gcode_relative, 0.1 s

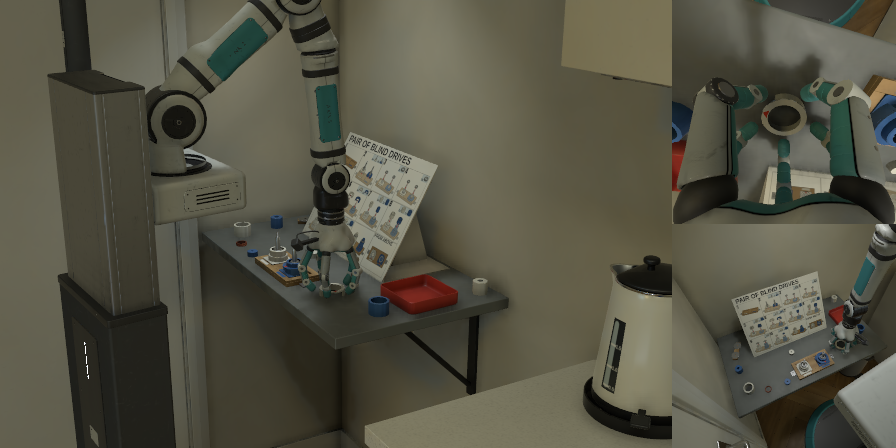R 387 -79 24, 0 0 -100, 73 68 0, 71, tips 0 -43 146, 41 -13 146, 26 35 147, -26 35 146, -42 -14 147. Base. Camera -678 -1673 792, 53 79 -31, 83 -56 -1

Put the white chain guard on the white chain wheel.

G91 G1 X-0.7 Y0.4 Z-0.9
